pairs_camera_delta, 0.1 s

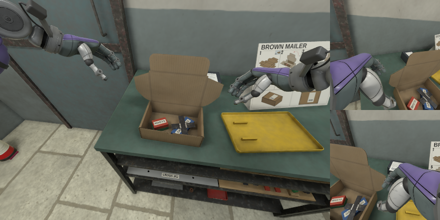R 223 -46 406, -55 55 63, 9 -71 70, 34, tips 15 22 124, 21 71 125, 4 71 125, -13 72 122. L -179 -132 423, 59 66 46, -21 68 -70, 72, tips 15 -5 124, 21 -92 125, 4 -92 125, -13 -93 122. Base. Head 10 46. Camera 465, 0 -69 -72

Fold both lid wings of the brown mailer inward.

R: position x=+4 y=-33 z=-3 rotation rx=-0.5 ry=-1.0 rz=+5.4 grip=+1 thumb thumb_x=+0 thumb_y=+0 thumb_z=+0 index index_x=+0 index_y=+0 index_z=+0 ring ring_x=+0 ring_y=+1 ring_z=+0 | L: position x=+25 y=+3 z=+23 rotation rx=+0.4 ry=-0.8 rz=-0.9 grip=-22 thumb thumb_x=+0 thumb_y=-12 thumb_z=+0 index index_x=+0 index_y=+12 index_z=+0 middle middle_x=+0 middle_y=+12 middle_z=+0 ring ring_x=+0 ring_y=+11 ring_z=+0 | base forward=+0 left=+0 turn_left=+0.0
